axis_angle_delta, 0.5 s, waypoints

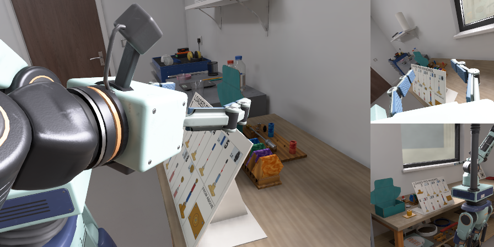R 331 -192 394, 69 70 -19, 69 -71 -13, 110. Base. Camera 238 -521 501, 18 90 -39, 97 -23 -9

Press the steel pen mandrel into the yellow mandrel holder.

position: 13.7 13.9 -2.5; rotation: -0.74 0.27 0.62 16.4
